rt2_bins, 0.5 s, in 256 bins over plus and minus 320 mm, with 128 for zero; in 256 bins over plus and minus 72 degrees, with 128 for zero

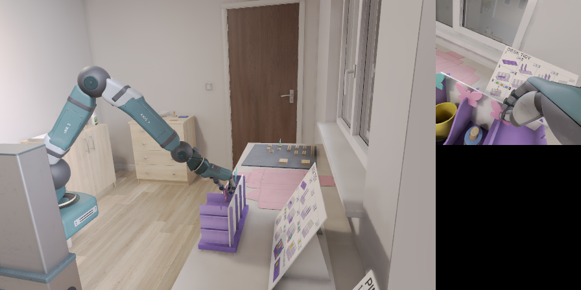R 320 -529 189, 37 -9 -93, -1 -100 9, 0, tips 15 39 124, 22 53 125, 4 53 124. Base. Camera -693 -794 669, 92 26 -28, 26 -96 -5

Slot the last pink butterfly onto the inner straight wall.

0 128 128 128 128 128 128 216 128 122 129 128 134 129 128 132 129 128 128 128
